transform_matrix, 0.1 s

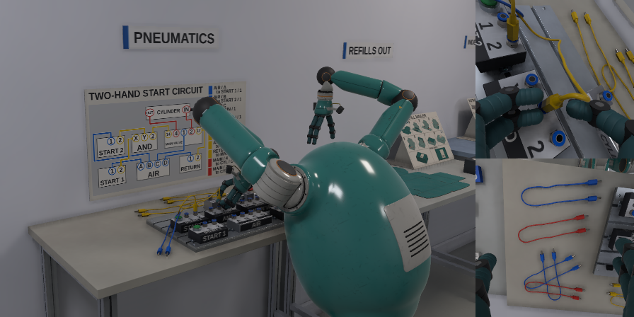R 321 -376 1109, 0 0 -100, 0 100 0, 126, tips 0 -75 146, 12 74 147, -12 74 147. L 456 60 924, 61 39 -69, 73 -61 30, 21, tips 0 20 130, 12 -19 131, -12 -19 130. Base. Camera -709 1297 1489, 64 -73 -24, -75 -66 2
right matrix: -1.000 0.000 0.000 0.321 0.000 1.000 0.001 -0.376 0.000 0.001 -1.000 1.109; gripper: 0.126; thumb: 0.000 -0.075 0.146; index: 0.012 0.074 0.147; middle: -0.012 0.074 0.147
left matrix: 0.301 0.730 0.613 0.456 0.689 -0.611 0.390 0.060 0.659 0.305 -0.687 0.924; gripper: 0.021; thumb: 0.000 0.020 0.130; index: 0.012 -0.019 0.131; middle: -0.012 -0.019 0.130
base: 0.000 0.000 0.000

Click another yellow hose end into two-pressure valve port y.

right matrix: -1.000 0.000 0.000 0.321 0.000 1.000 0.000 -0.376 0.000 0.000 -1.000 1.109
left matrix: 0.309 0.738 0.601 0.455 0.698 -0.604 0.384 0.059 0.646 0.301 -0.702 0.924; thumb: 0.000 0.020 0.129
